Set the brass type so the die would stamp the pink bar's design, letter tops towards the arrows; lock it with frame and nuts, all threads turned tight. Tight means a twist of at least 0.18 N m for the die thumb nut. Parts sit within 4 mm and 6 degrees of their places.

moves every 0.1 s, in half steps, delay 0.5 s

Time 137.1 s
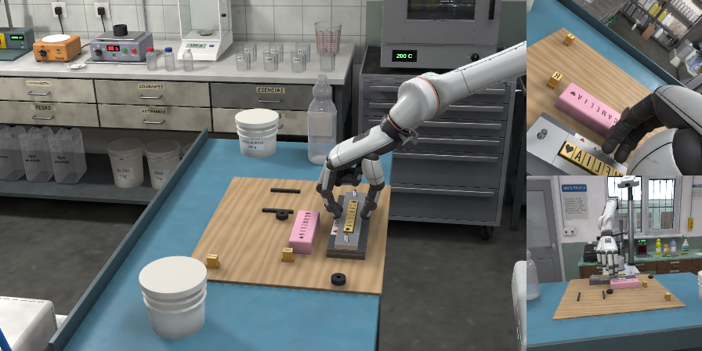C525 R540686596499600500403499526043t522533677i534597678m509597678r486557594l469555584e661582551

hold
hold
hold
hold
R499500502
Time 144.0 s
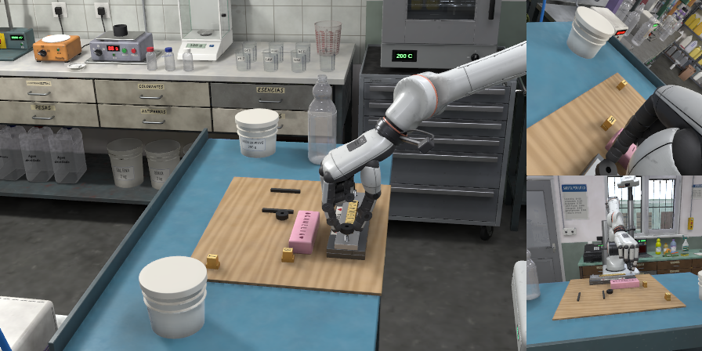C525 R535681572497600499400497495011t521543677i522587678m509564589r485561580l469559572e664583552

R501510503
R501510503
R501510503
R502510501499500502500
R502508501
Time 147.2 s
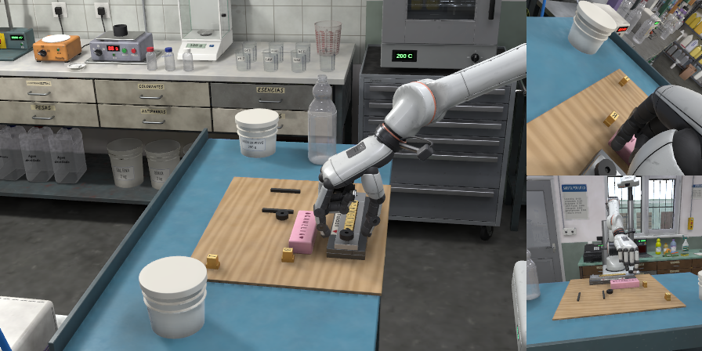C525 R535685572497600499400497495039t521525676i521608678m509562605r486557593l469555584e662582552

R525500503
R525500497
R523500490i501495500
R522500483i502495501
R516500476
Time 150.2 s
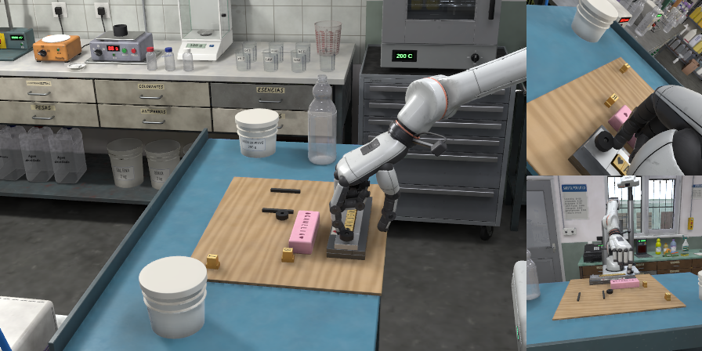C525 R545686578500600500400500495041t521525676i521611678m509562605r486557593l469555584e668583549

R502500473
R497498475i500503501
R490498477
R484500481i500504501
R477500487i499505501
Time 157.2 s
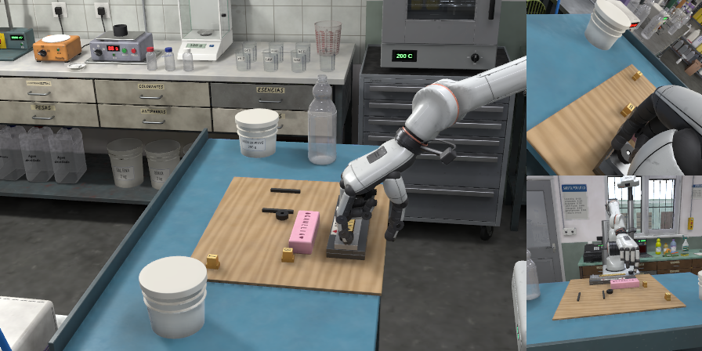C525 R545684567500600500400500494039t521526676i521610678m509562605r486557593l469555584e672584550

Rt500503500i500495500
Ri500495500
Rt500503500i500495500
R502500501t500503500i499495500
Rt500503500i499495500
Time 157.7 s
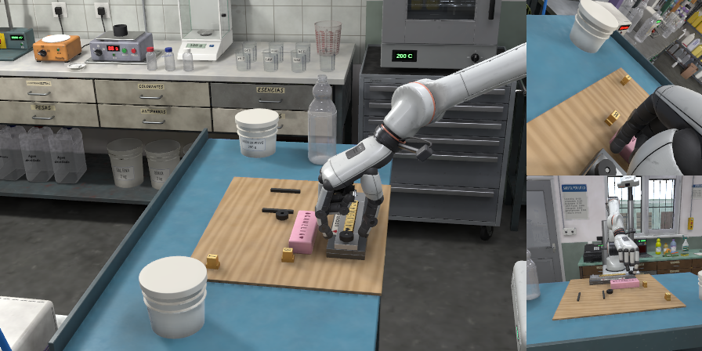C525 R535686573497600499400497494029t521532676i521603678m509562605r486557593l469555584e662582552

Rt500503500i500495500
Rt500503500i500494500
Rt500503500i500494500
Rt500503500i500494500
Rt500504500i501494500
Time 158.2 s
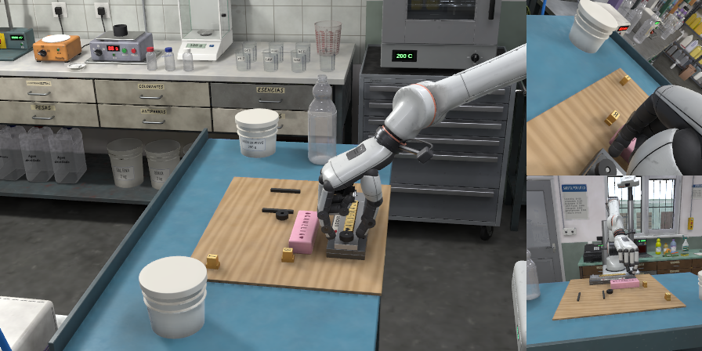C525 R535686572497600499400497494021t521537676i521596678m509562605r486557593l469555584e662582552

Rt500504500i500498499
Rt500504500i500499499
Rt500506499i501491498m500500499
Rt501515496i503480495m500499495r500500496l501501497
Rt503524492i505471490l501501496
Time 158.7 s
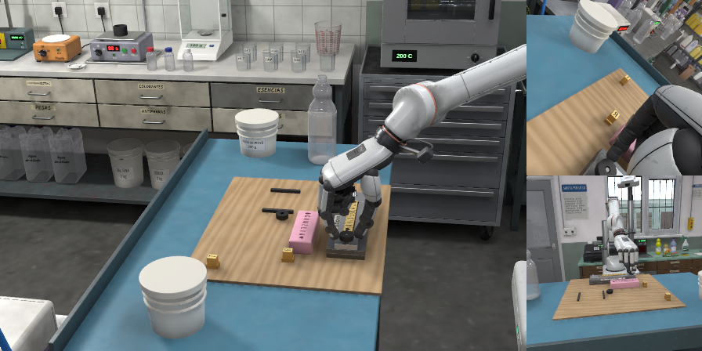C525 R535686572497600500400497494014t521540676i522589679m509562605r486557593l469555584e662582552

Rt503525491i505471489m500500495r500500496
Rt503527491i505471489m500500495r500500496l501501496
Rr500500496
Rm500500496r500501496l501501497
Rm500500496r500501496l500501497
hold
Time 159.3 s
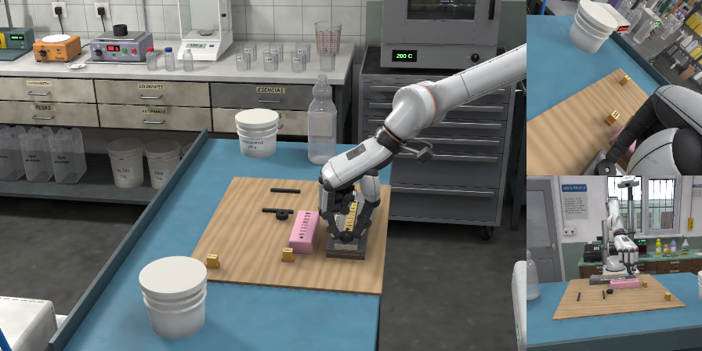C525 R535686572497600500400497494009t521543676i522586678m509562601r486557590l470556581e662582552

Rm500500496r500501496l500501497
R503500499501510498500m500500496l500501497
R504500500501524498500
R504500500500530500500m500502498r499502498
R504500501500532500500
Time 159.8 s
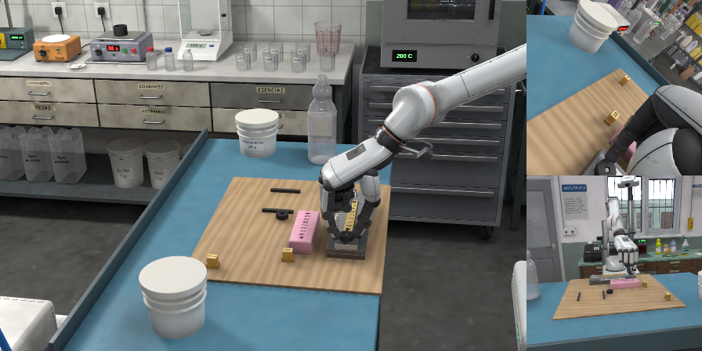C525 R535686573497600500400497494009t521543676i523586678m509562594r486558584l470558576e662582552

R504500501500532500500
R504500501501530498500
R504500501501530498500t506527492m500500499r500501499
R504500501501534498500
R504500501500534500500
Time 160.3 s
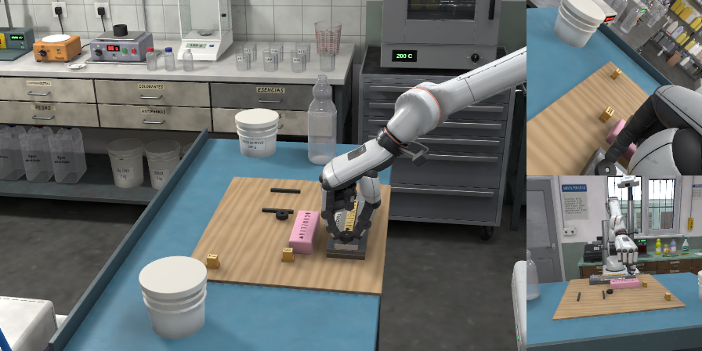C525 R535686572497600500400497508009t520544676i523586679m509563590r486559581l469559573e664582552

R504500501502534501500
R504500501503534499500t508527491l500501500
R503500503501534498500
R503500503501528498500
R502500501501520498500
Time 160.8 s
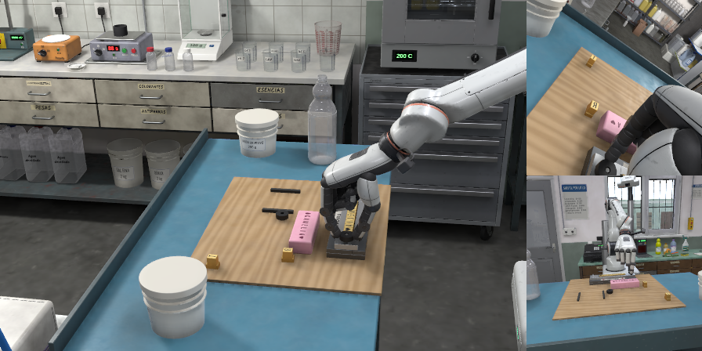C525 R535686572497600501408497540010t519544676i524586679m509564589r486561580l469559572e665583554

R502500501500514500500t510527491
R504500501500512500500
R504500501500512500500
R502498501500512500500t512528491i503472489
R502498501501512498500
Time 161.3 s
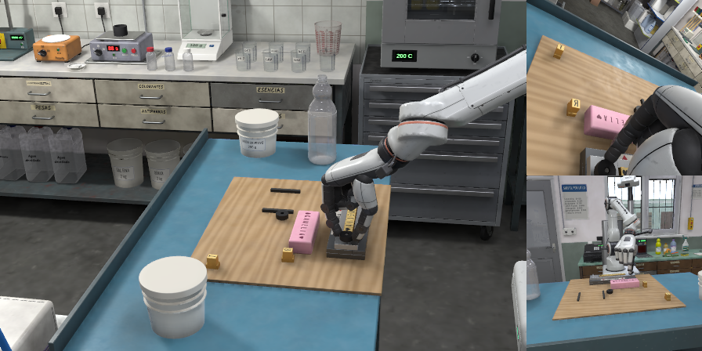C525 R535686573498600502422497563010t518543676i524586679m509564589r486561579l468560572e662582555

R502498501501512498500
R502498501500512500500t513528491
R502498501500512500500
R502498501500512500500
R502500501500512500500
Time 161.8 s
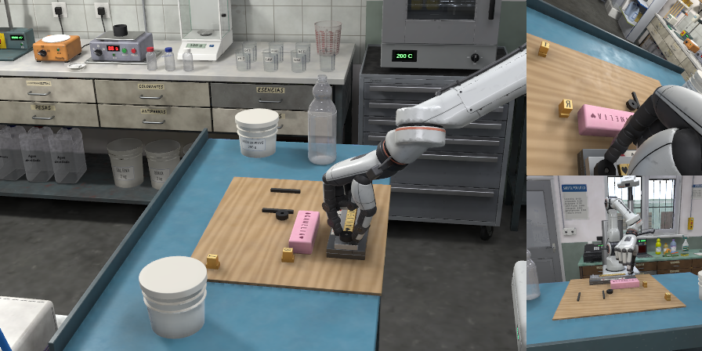C525 R536686573497600502430497571010t517543676i523585678m509564589r486561579l468560572e660582555

R502500501500518500500t515528491i504473490
R502498501500496500500
hold
hold
hold
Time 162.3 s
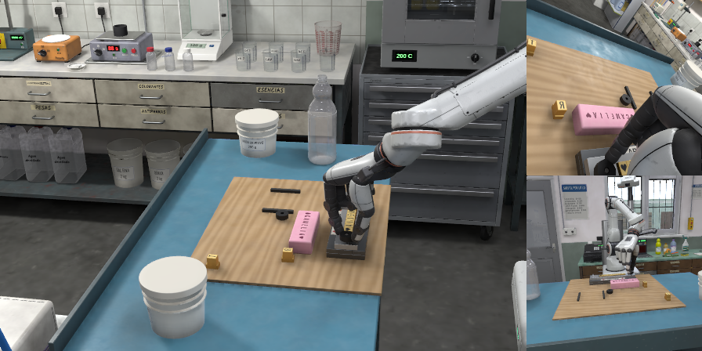C525 R536686573498600503437496577010t518543676i523585678m509564588r486561579l468560572e657582555

hold
R500498500500510500500
R500498500500518500500
R500498500500514500500
Rt514529490
hold
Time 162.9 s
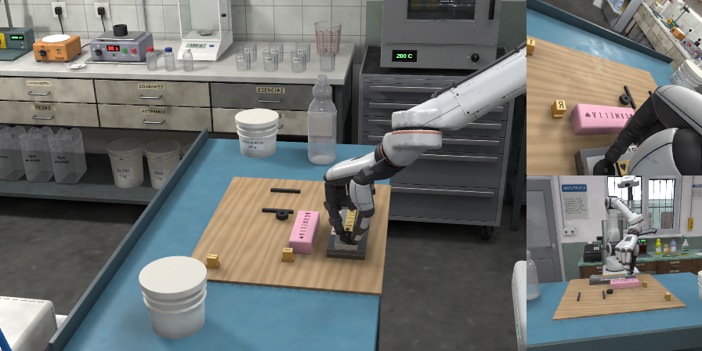C525 R536686573498600503436496577010t520543676i523585679m509564588r486561579l468560572e658582555

hold
Rt508515497i501486496
Rt499500500i500499500
Rt500499500i500501500
Rt501499500i500501500
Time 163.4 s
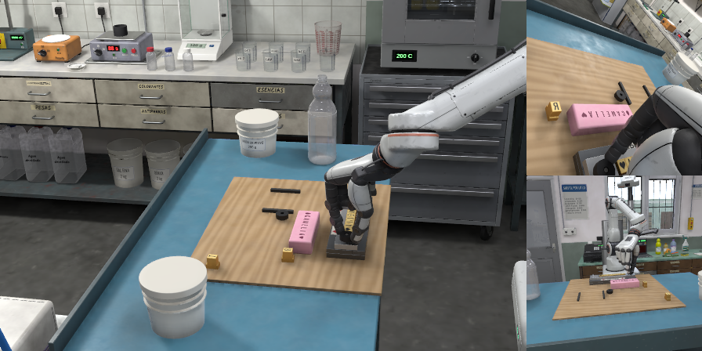C525 R536686573498600503442496581010t519543676i523585678m509564588r486561579l468560572e656582555

Rt502499500i500502500
Rt502498500i500502500
R500500500t503494500i499508499m500498506r500498505l501497503
Rt504494500i499507499m500499506l500498504
Rt502497500i498505499m500498511r500497510l501497508
Rt501502500i499501500m500500507r500499506l501499505
R502494501t500499500i499504500m500501506r500500505
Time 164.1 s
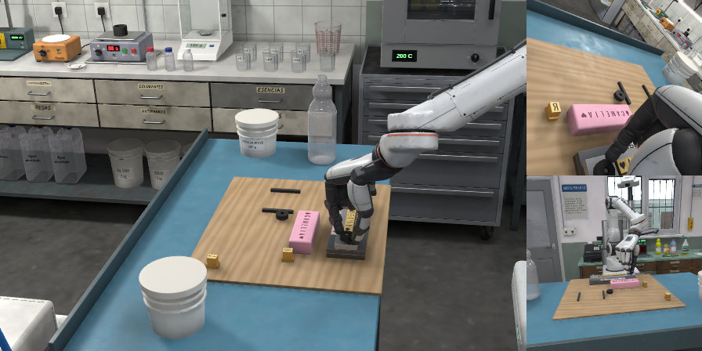C525 R536686573498600503442496582015t518540677i523588679m509564588r486561579l468560572e656582555

R502486501m500500503r500500503l501500502
R499476504500494500500m499500503r500500503l500500502
R494470510499486502500m499500503r500500503l500500502
R490470520500476504500m500500503r500499502l500500502
R485476526503468510500r500499502l501500502
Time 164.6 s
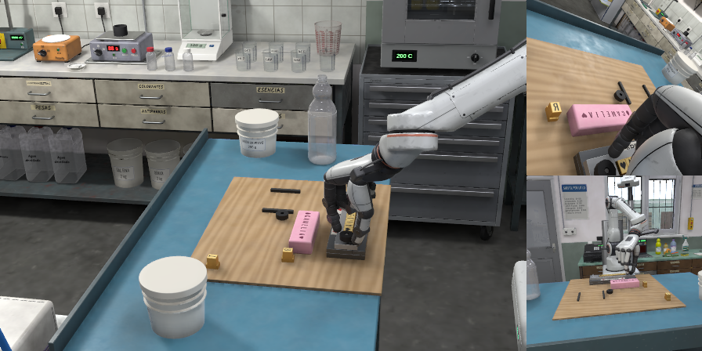C525 R536686573498600503443496582021t521536677i522596678m509562600r486558589l469556580e655582555

R481486531504462512500m500500502
R480496535506460513500l501499501
R477498536506464513500
R477500536505470509500
R474500537505476504500
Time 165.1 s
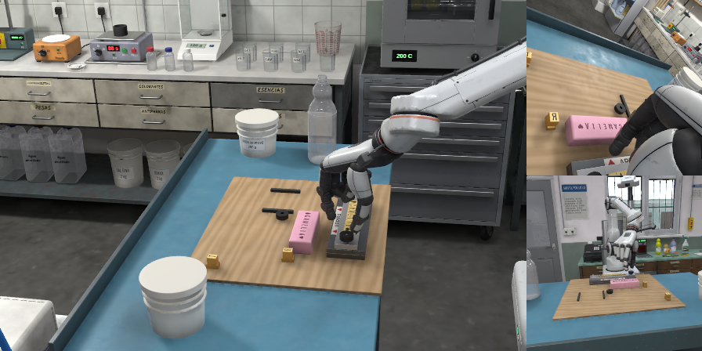C525 R533679576494600503429494571025t521534677i521600678m509562604r486557593l469556583e662582555

R474498539503482503500
R474498539504488501500
R474498537502490501500
R472500536502490501500
R474498537503490499500
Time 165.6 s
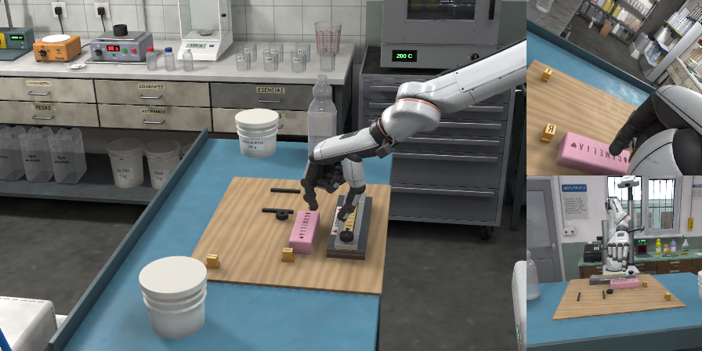C525 R526679585486599504412486544025t521534677i521600678m509562605r486557594l470555584e661582553

R474498537501488498500
R472498536499488497500
R472500536500486496500
R472502536500482494500
R472510536500478494500
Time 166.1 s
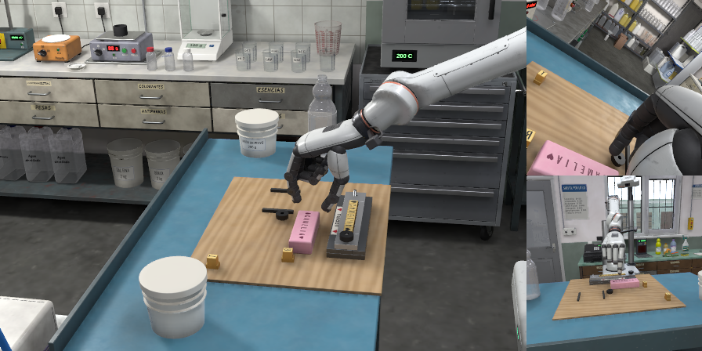C525 R519679595486599504407485535025t521534677i521600678m509562605r486557594l470555584e653582555

R472522536499474491500
R475530535499472491500
R477534532498472495500
R482530523498476499500
R490524515500484500500
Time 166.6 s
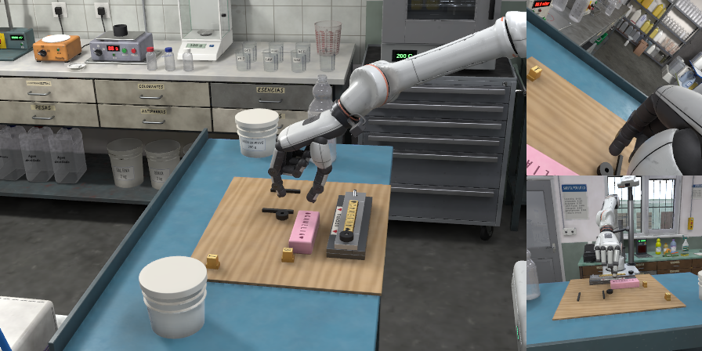C525 R510680606492600502402492519025t521534677i521600678m509562605r486557594l470555584e638583562

R497514507
R501504503499498502500
hold
hold
R502498501
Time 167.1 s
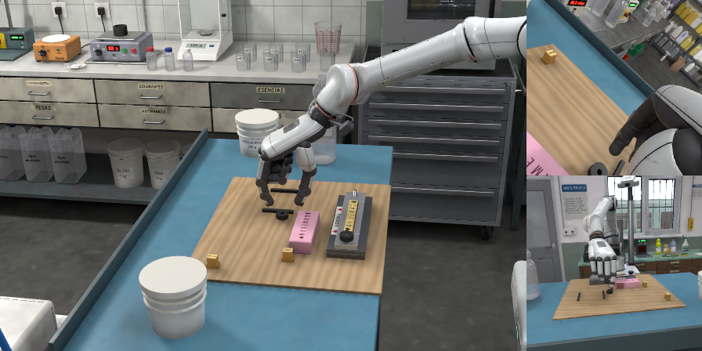C525 R505688613498600499400497496025t521534677i521600678m509562605r486557594l470555584e624588571

hold
hold
R504496500
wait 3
R496506494501500498500
R493514491501498498500
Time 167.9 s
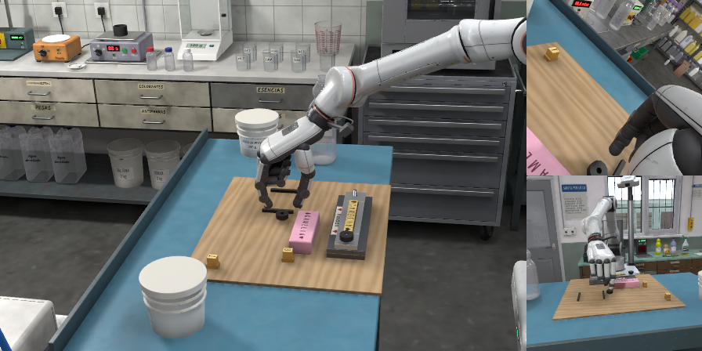C525 R505689613497600499400497495025t521534677i521600678m509562605r486557594l470555584e624588572

R494520493
R501522498502500501500t500503500i500497500
R502518501t500505500i500495500
R503512499i500495500
R503506499t500504500i500495500
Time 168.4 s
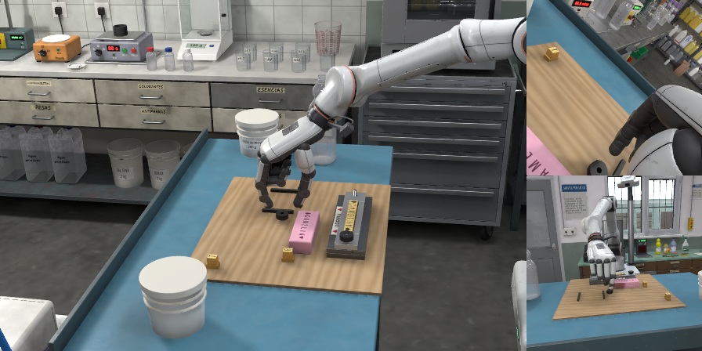C525 R504690613498600499400498495025t521534677i521600678m509562605r486557594l470555584e623589572

Rt500504500i500495500
Rt500504500i500495500
Rt500505500i500494500
Rt500505500i500494500
R500504500t500506500i500494500
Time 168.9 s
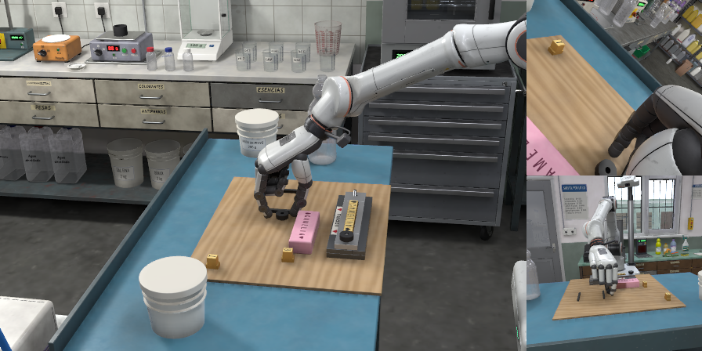C525 R503695612498600500400498495019t521538677i522596678m509562605r486557594l470555584e621589573

Rt500504499i500499499
Rt500507498i500496498m500500499r500500499
Rt500511497i501492497m500500496r500500496l500501497
Rt501515496i502489497l501500496
Rm500500495r500500496l501501496
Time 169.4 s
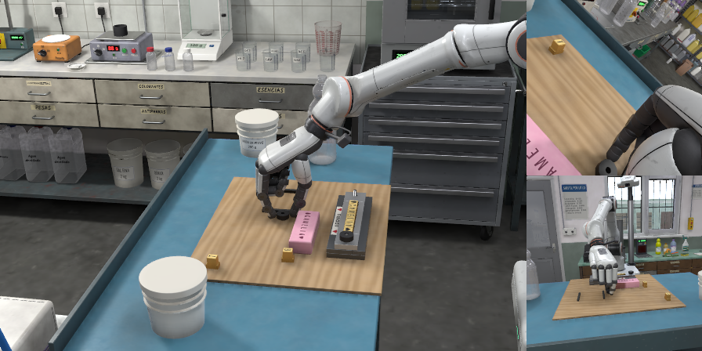C525 R504695612498600500400498495014t521540677i522588679m509562606r486557594l470555584e621589573

R500500500t501514497i501491498m500500495r500500496l501501496
R501484498r500500496
R504462500m500500496r500501496l500501497
R518438503i502489496m500500496r500501496l500501497
R536426508501500503500
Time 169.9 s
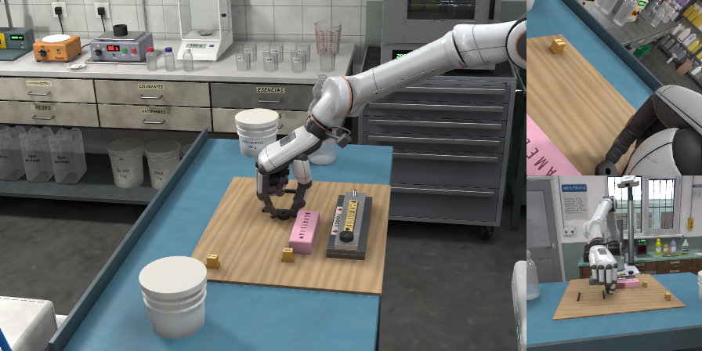C525 R504695612498600500400498495012t521541677i522585677m509562602r486557591l470556581e621589573

R558438512503500508500t500511497m500500496r499501496l500501497
R575460517504500510500m500500496l500501497
R588482518505500509500
R591498519504500506500i501489497m500501496r500502498
R592508522501500498500
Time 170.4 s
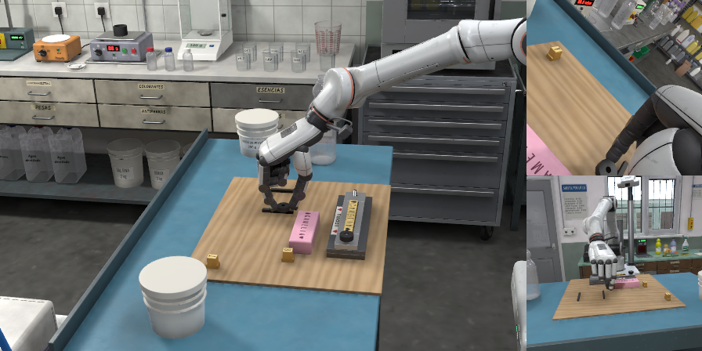C525 R506685613497600500400497495011t522543677i522587678m509563596r486558584l470558576e628587570

R587510524496500490500
R580512521493498486500r499502499l500501500
R566514518493498486500
R549510513496500490500
R529508507
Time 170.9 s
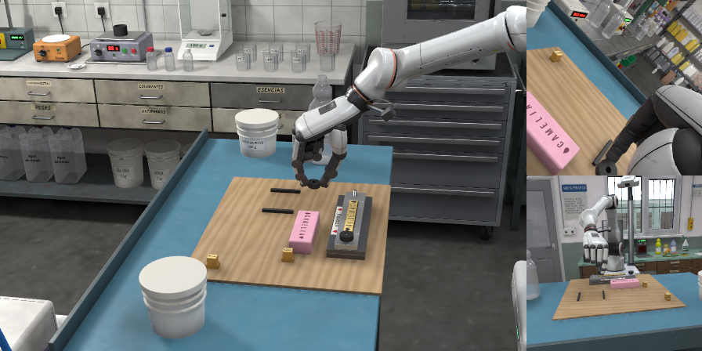C525 R527678618489599505401489495011t522543677i522587678m509564590r486559581l469559573e645582561

R514504502
R506502500
R502500501499500497500
hold
hold
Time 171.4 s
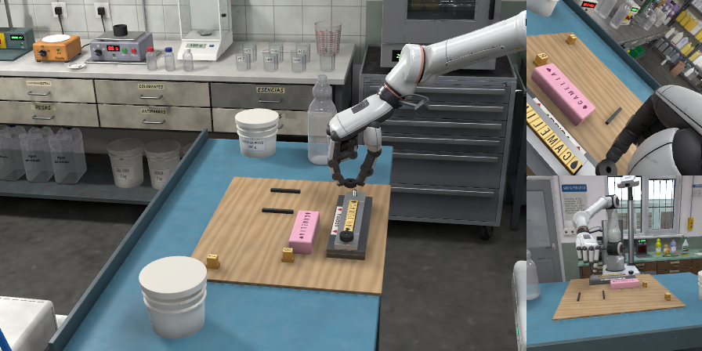C525 R545681622496600500400496495011t522543677i522587678m509564589r485561580l469560572e649582559

hold
hold
R502502501
R502506501
R502510501
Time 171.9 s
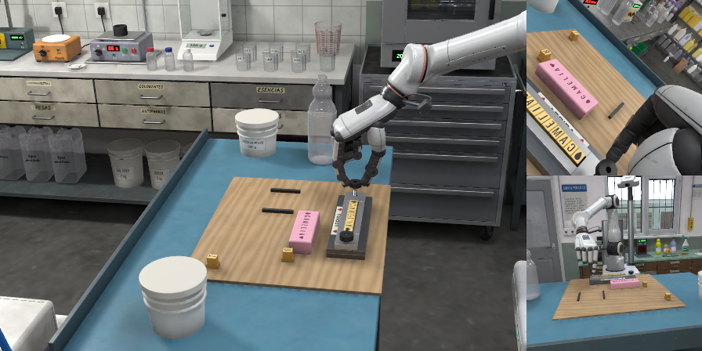C525 R546681622498600499400498495011t522543677i522587678m509564589r485561580l469560572e648582560

R500510500
R500510500
R501510498
R503508499
R502504501
hold
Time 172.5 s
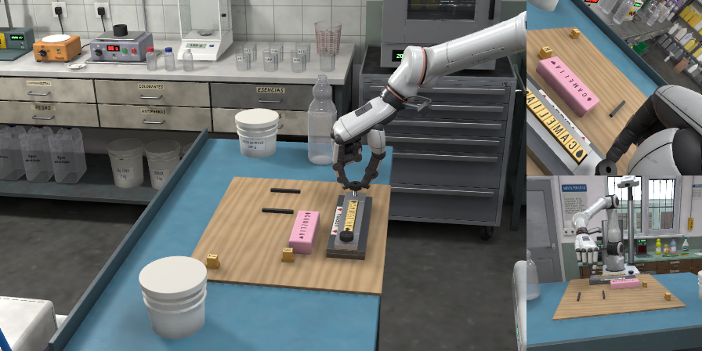C525 R546683623498600500400498495011t522543677i522587678m509564589r485561580l469560572e648582560

hold
Rt499510497i502489497
Rt500504499i501495499
Rt500499500i500501500
hold
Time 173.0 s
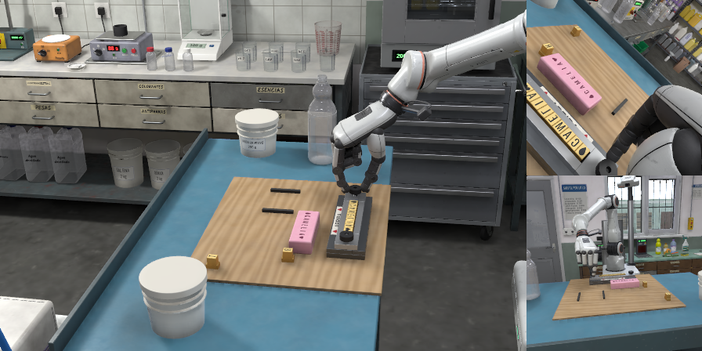C525 R546685623498600499400498495011t522543676i522587678m509564589r485561580l469560572e647582561

Rt500498500i499501500
Rt500498500i499502500
Rt500496500i499504500
Rt500491500i500511499m500498507r501497504l501497504
Rt500487500i500515500m500499506r501496506l500498504
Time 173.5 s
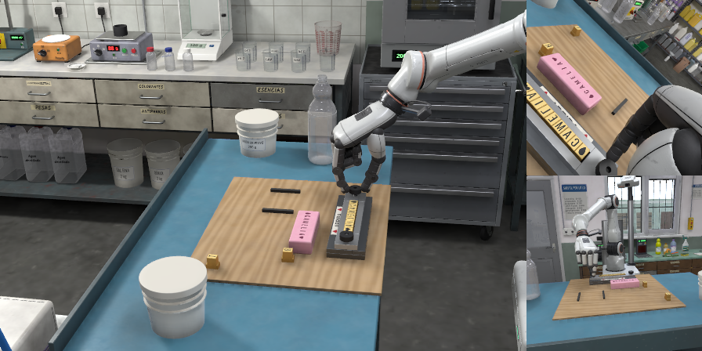C525 R546685623498600500400498495013t521542677i522589678m509564589r485561580l469560572e647582561

Rt500488500i500514500m500499511r500498509l500498506
Rm499500509r500499506
Rm499500508l502497505
Rm500500505r500500503l502498504
Rr500500503l501499504
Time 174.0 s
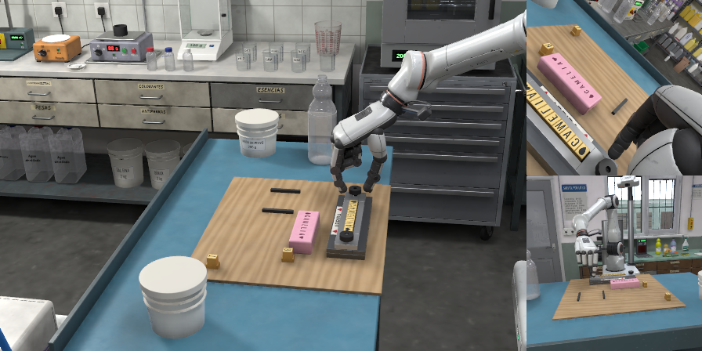C525 R546685623498600500400498495027t521532677i521600678m509562594r486558583l469557576e647582561

Rr500500503
Rr500500502l500500502
hold
Rr500500501
hold
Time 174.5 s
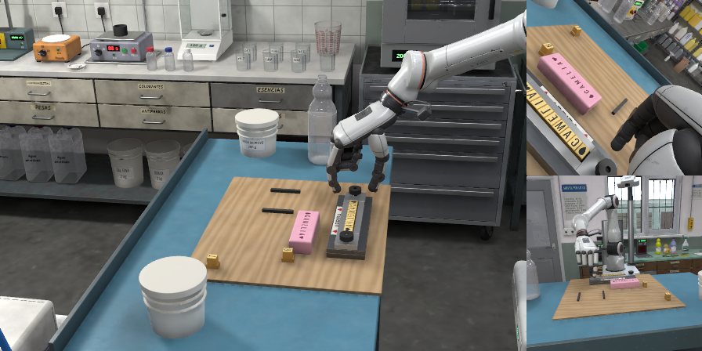C525 R546685623498600500400498495039t521525677i521608678m509562605r486557591l470555583e647582561

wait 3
R499500497
hold
hold
R522502511499500497500
R541504521500500496500
R539502522500500496500
R526500517
R521498513501500498500
